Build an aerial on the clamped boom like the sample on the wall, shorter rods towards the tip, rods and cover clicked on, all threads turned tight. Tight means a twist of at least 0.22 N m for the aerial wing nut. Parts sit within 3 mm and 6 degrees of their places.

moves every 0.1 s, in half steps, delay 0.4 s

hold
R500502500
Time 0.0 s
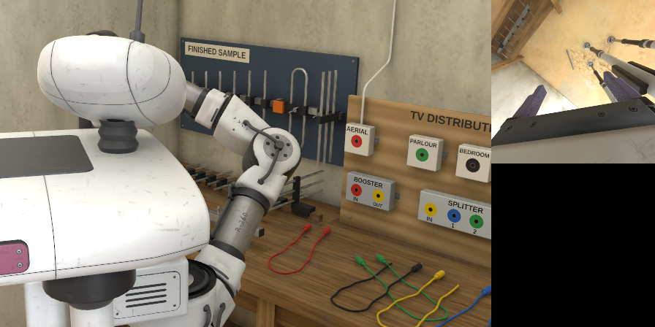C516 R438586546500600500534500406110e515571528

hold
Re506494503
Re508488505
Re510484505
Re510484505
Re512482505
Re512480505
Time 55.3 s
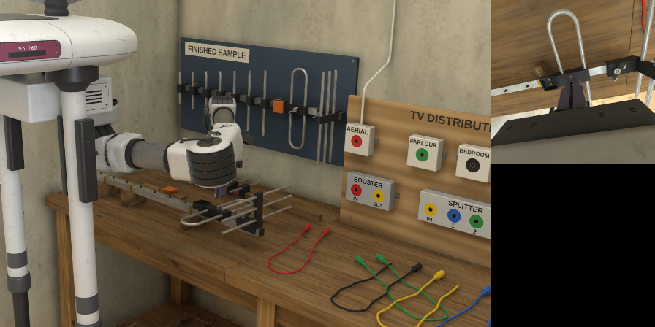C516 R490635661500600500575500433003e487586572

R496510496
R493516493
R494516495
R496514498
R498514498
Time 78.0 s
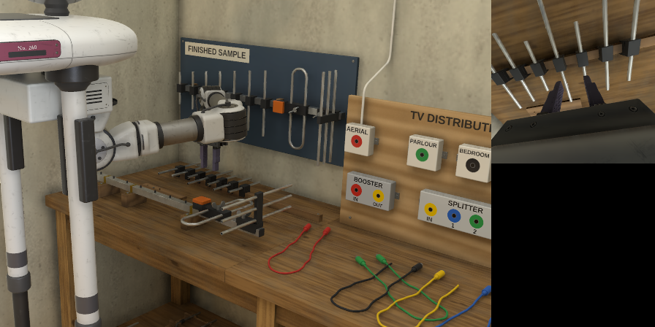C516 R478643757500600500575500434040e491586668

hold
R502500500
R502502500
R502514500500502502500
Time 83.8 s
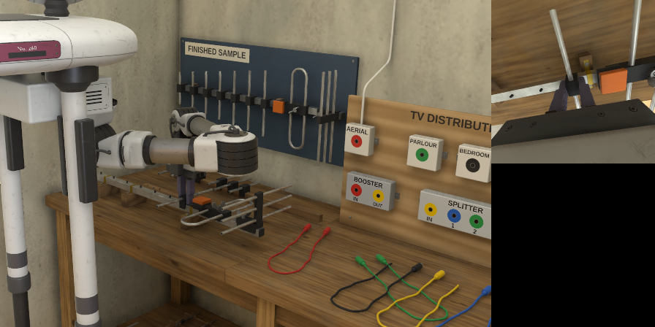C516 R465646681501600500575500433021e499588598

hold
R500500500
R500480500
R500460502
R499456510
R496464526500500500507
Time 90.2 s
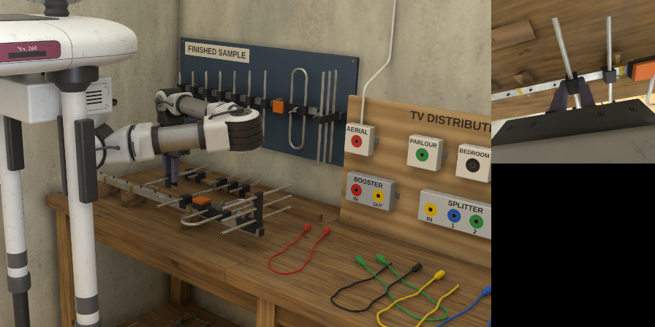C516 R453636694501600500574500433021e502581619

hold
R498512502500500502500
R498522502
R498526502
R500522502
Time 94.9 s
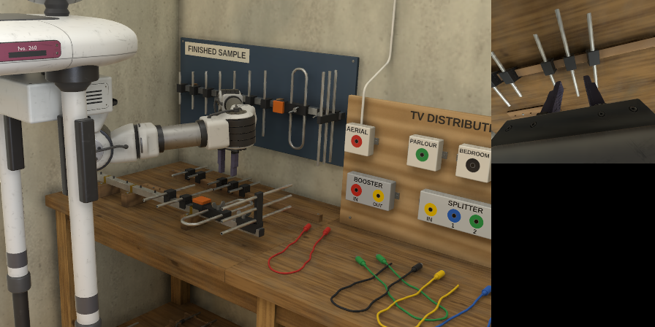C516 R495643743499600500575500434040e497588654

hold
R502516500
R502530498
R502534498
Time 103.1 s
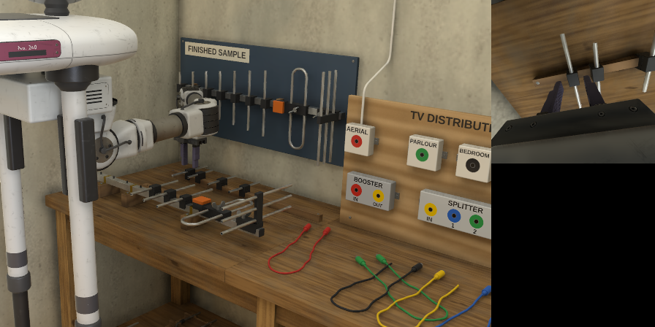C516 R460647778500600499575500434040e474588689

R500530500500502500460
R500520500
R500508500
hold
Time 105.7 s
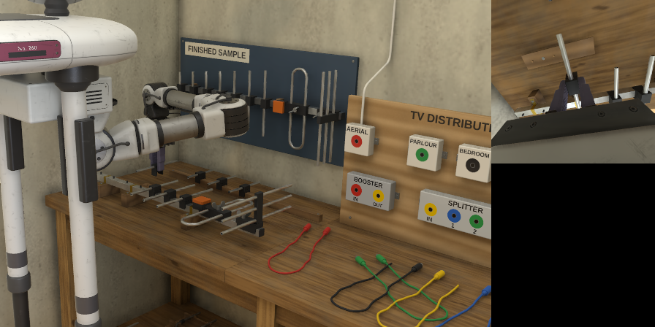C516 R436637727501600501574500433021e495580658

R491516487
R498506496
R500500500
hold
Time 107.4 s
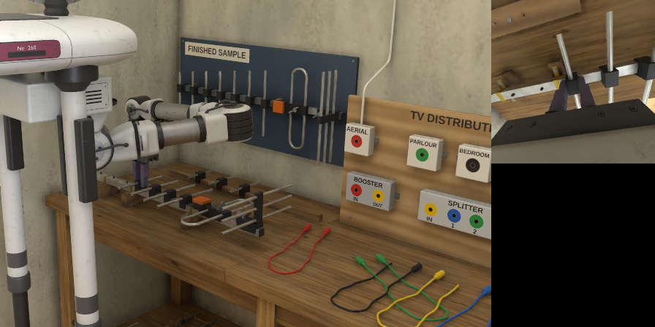C516 R429645713500600500574500433021e497584655

R500514500
R500506500
R500502500
R500498500
hold
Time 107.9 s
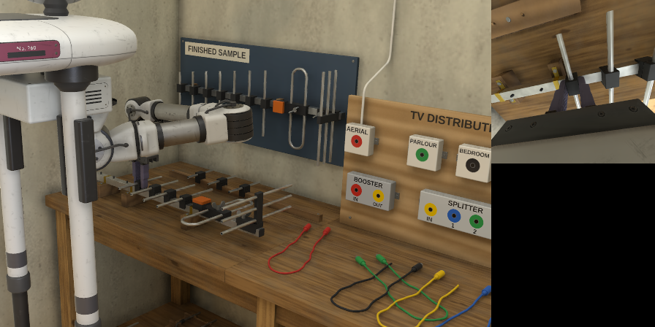C516 R429646713501600501574500433021e497584655

hold
R500500500500500502512
hold
R500502500
R500498500
R500480500
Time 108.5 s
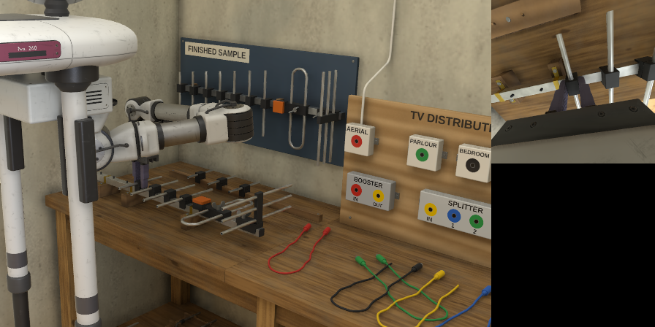C516 R429646713501600500574500433021e497584654

R502460500
R510456503
R523464508498500498507
R550478519
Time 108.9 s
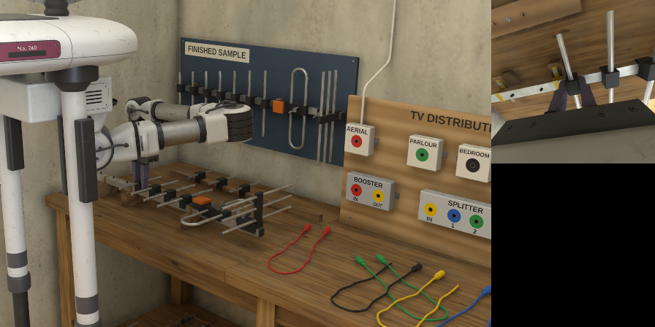C516 R429645713500600500574500433033e497583654

R578492526500500500500
R595502531
R599508532
R599510534500498500500
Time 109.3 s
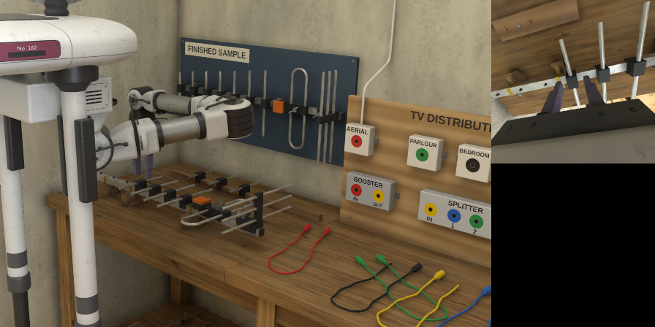C516 R432637714500600500574500433040e497579651

R601510534
R601510534
R601510534500500498500
R601512534e502518498
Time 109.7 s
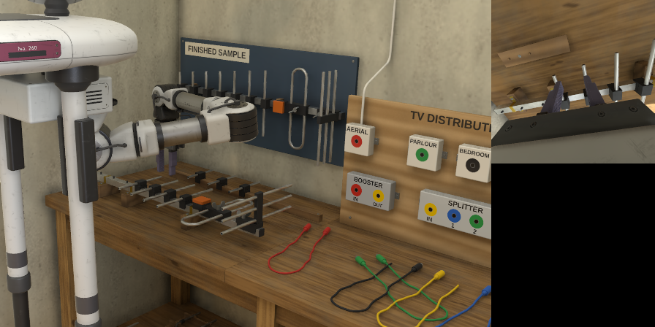C516 R452637720500600500574500433040e500582643

R601512534500498498500
R601512534
R599510534
R591514531
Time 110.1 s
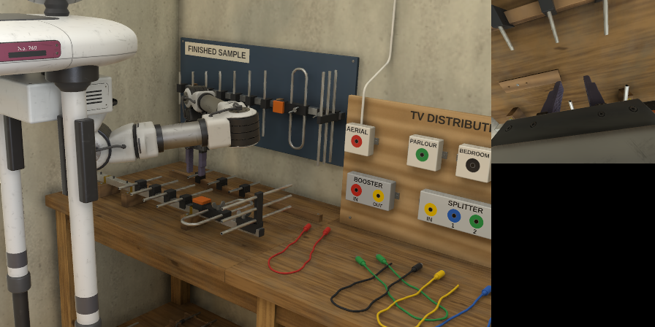C516 R474639727500600500575500434040e501584642

R578520526
R554528519
R533530513
R513520507
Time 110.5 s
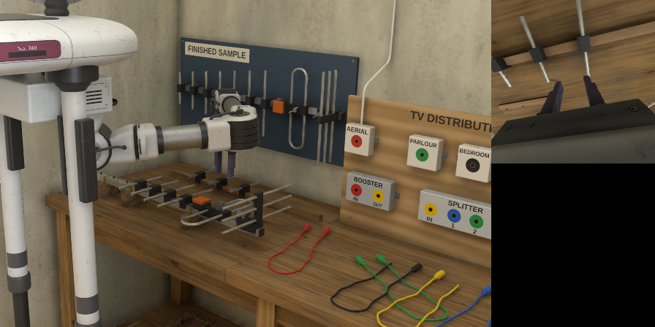C516 R495641734500600500575500434040e500587645

hold
hold
hold
R502514498
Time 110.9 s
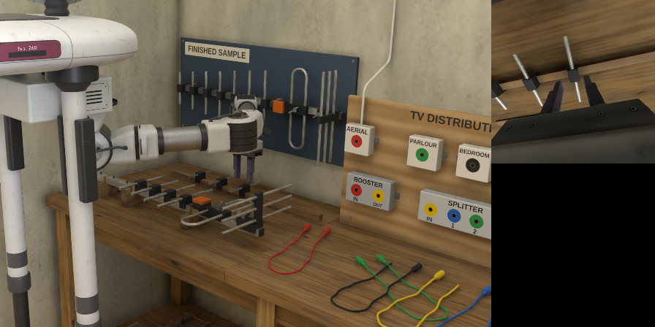C516 R506647737500600500575500434040e499589648

R502526496500502500500
R502534498
R502530500500502500460
R500520500500500500500
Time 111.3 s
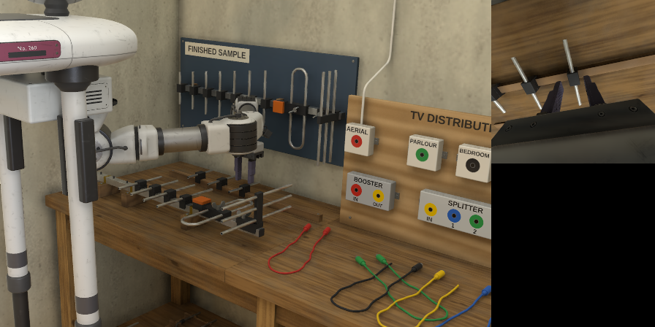C516 R506647738500600500575500434040e499590648

hold
R500502500
hold
hold
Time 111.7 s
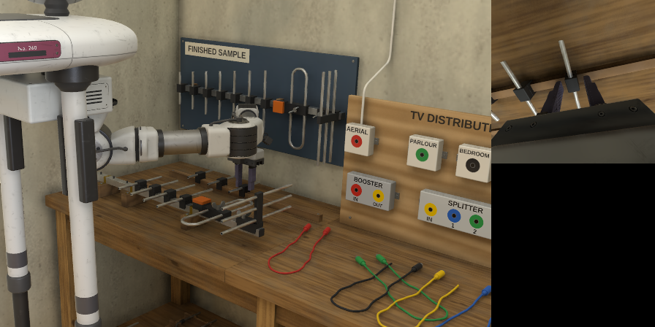C516 R506654737500600500574500433039e500593648

hold
hold
R498476500
R492452499
R468442495
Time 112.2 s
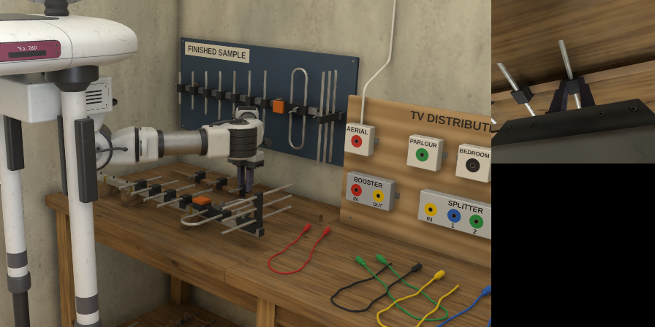C516 R506654737500600500575500434021e500593648

R441446490
R415458486
R399470482
R389480481
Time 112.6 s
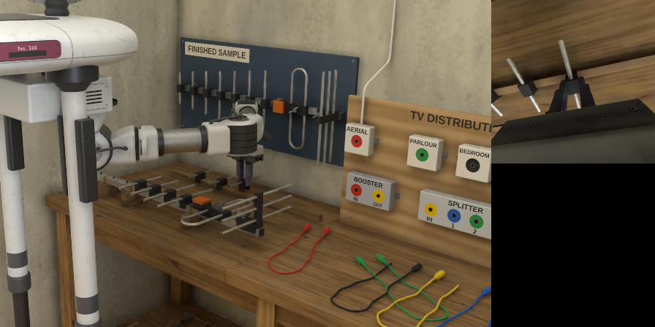C516 R504646737500600500575500434021e500589647

R387482481
R387484481
R389484481
R389484481
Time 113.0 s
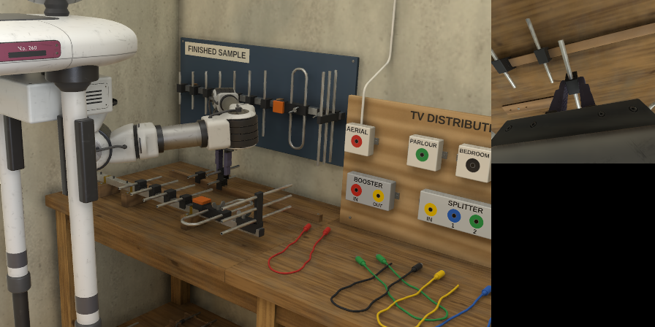C516 R483639734501600500575499434021e500584645

R387484481
R387484481e486494539
R389484483
R389488481
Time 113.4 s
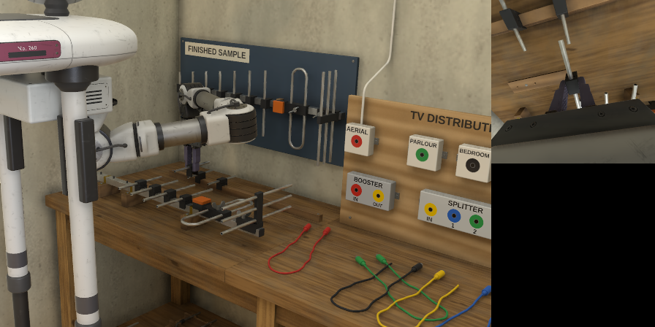C516 R460636730501600500575499434021e498581649

R391490482
R403500485
R419512486
R447530491
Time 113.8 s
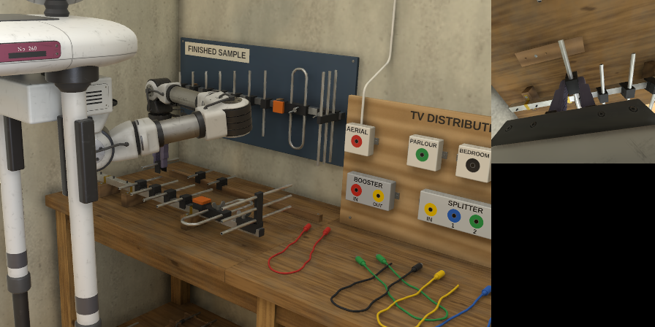C516 R436633726501600500575499434021e494579659

R470538495
R488528499
hold
R500500500
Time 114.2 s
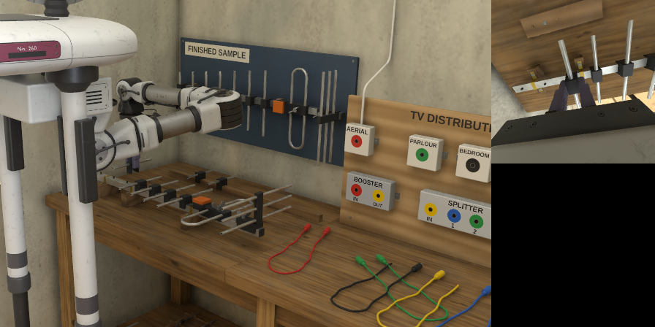C516 R418635723501600500575499434021e489578669

hold
R500502500
R500510500
R498520500500502502500
R498524502
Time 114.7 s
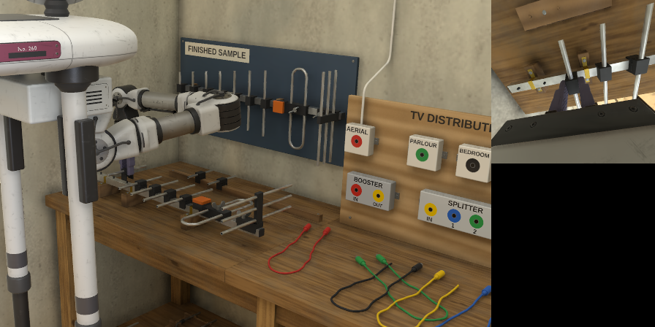C516 R417639723500600500575500434021e489580670

R500522500
R500520500
R500520500
R500522500
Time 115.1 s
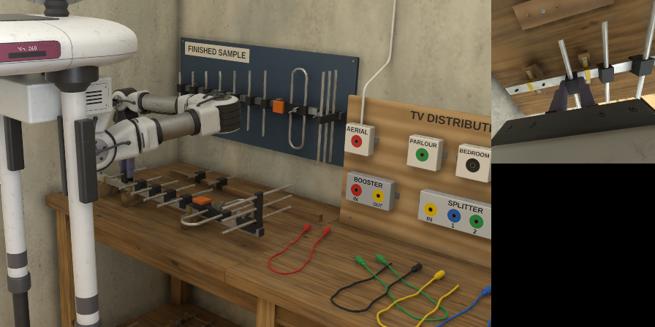C516 R417642723500600500574500433021e489582670

R500528500
hold
hold
R502526500
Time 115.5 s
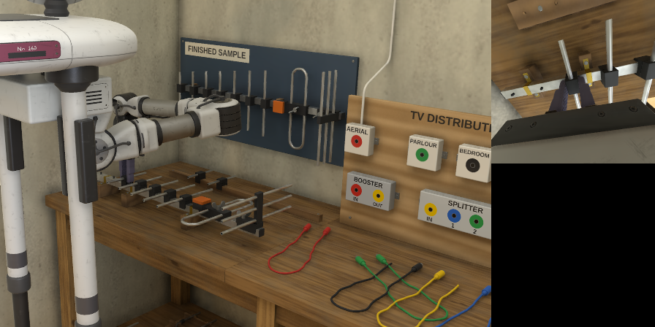C516 R416645723500600500574500433021e489583670

hold
R502524500
R502516500
R502506500
R502500500
R502498500500500500500
R502496500
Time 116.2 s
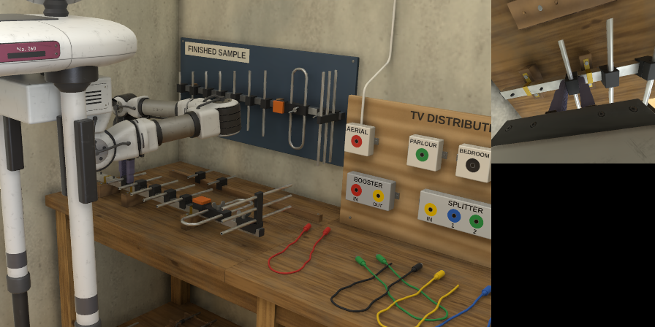C516 R416645723500600500574500433021e489583670

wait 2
R502498500500500500512
R502500500
hold
R500498500
R500478500
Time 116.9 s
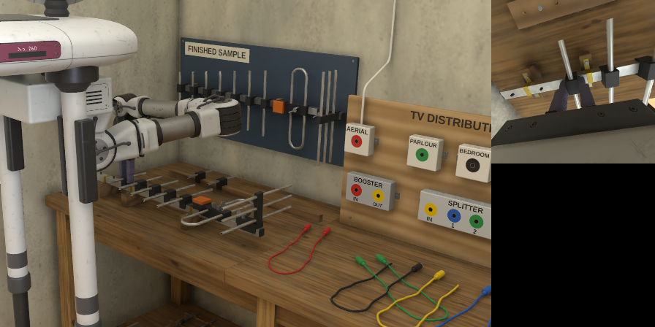C516 R416645723500600500574500433021e489583670

R502456500
R514454505
R531466513500500500507
R562482528
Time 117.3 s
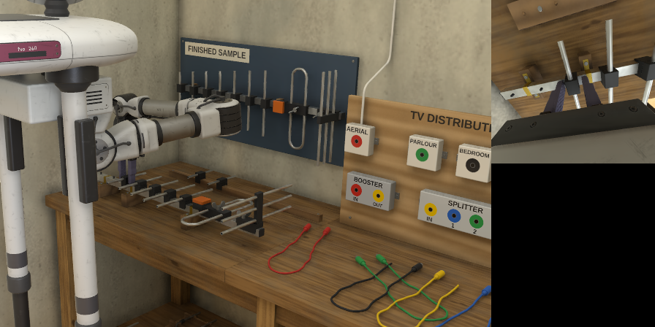C516 R417644723500600500574500433033e489582670

R587494538
R600506544
R604512546
R604512548500498498500
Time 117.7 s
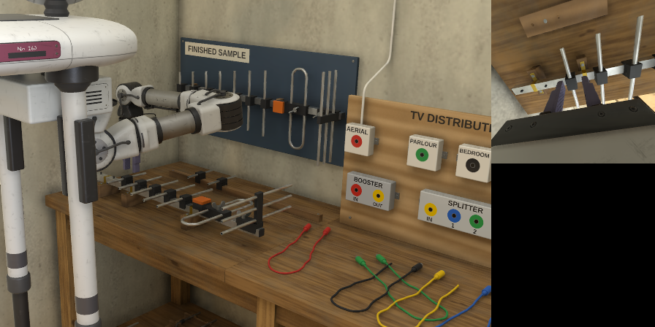C516 R423636726500600500574501433039e491579666

R606512546
R604514546
R604514546
R606512546500500498500
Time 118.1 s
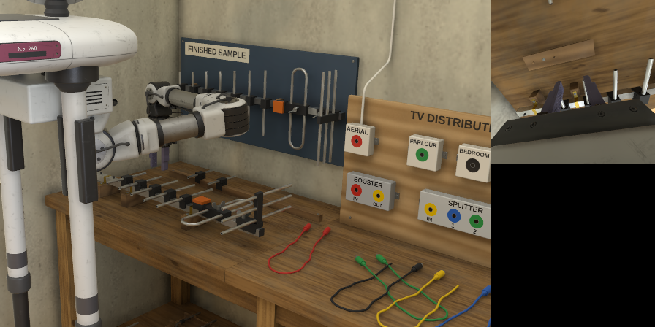C516 R445638736499600500575500433040e494581660

R604512546
R594516543
R583522538
R560530528
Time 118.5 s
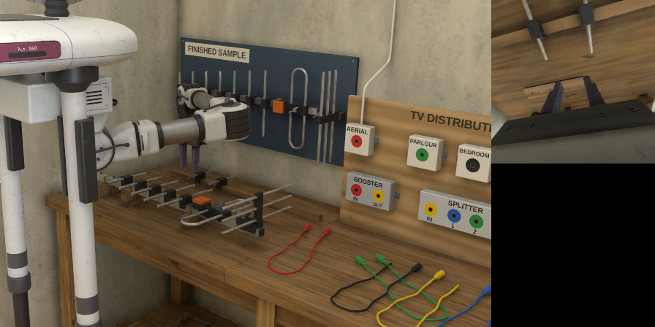C516 R468640745500600500575500434040e495584659

R536532518
R515522509
hold
hold
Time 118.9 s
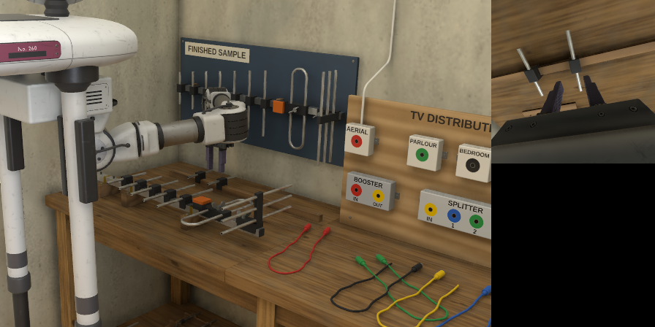C516 R486645753500600500575500434040e493587663

hold
R502512500
R502526498
R500532498
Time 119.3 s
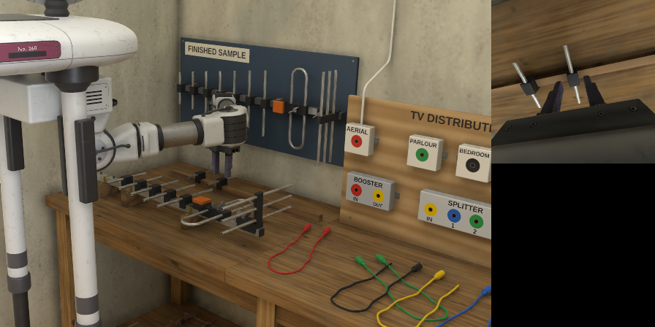C516 R488648754500600500575500434040e493588664

R500528500500500500460
R500518500
R500508500
R500502500
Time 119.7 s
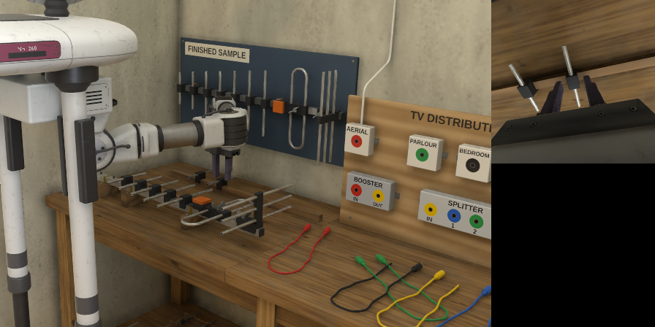C516 R488652753500600500575500434040e493590664

hold
hold
hold
hold
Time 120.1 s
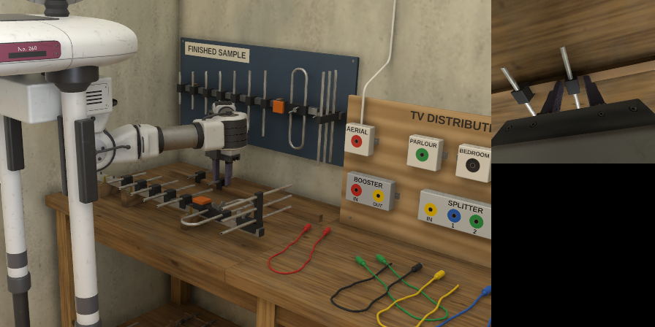C516 R488654754500600500575500434026e493591664

hold
R500482500
R494464499
R473456493
R447460487
R422466480e503488492
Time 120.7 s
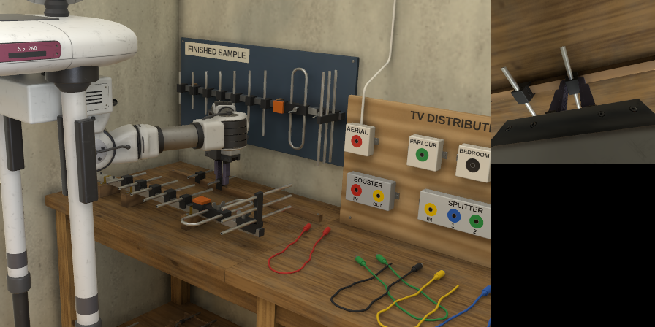C516 R488654754500600500575500434021e493591664

R404472477
R396478474
R394480474
R394478474
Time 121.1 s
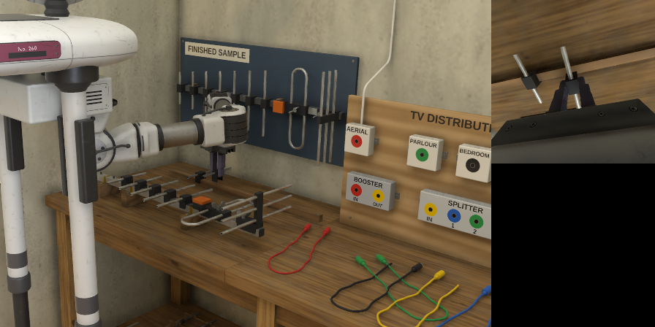C516 R480645752501600500575500434021e494587663

R396478474
R396480474
R396480474
R396480474
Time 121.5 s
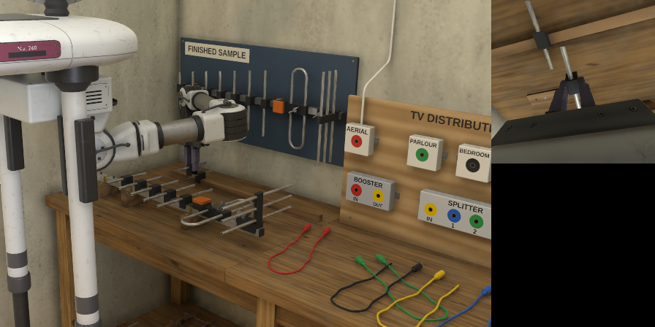C516 R458641747501600500575500434021e493584664

R396480474
R396482476
R398486476
R408496477
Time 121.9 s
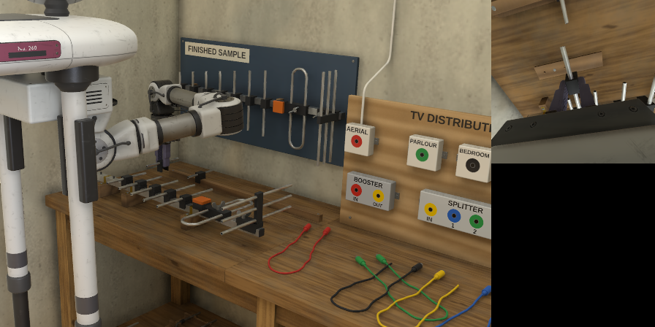C516 R436636741501600500575500434021e489580670

R425510481
R451528487
R474536494
R492526497
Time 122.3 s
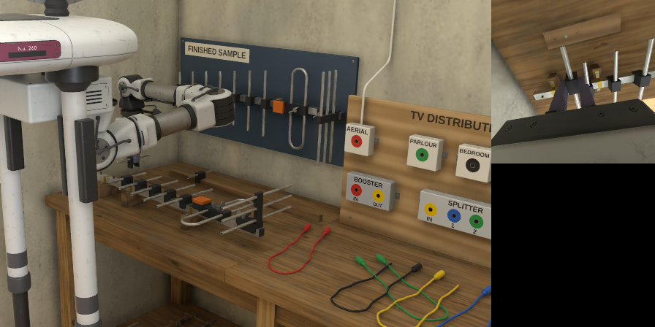C516 R414633736501600500575499434021e481577679

R498510500
hold
hold
R500510502
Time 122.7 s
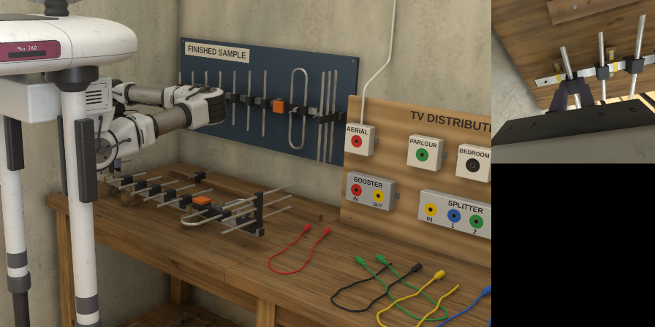C516 R405638734501600500575499434021e479579683

R498520502500502502500
R498524500
R500522500
R500522500
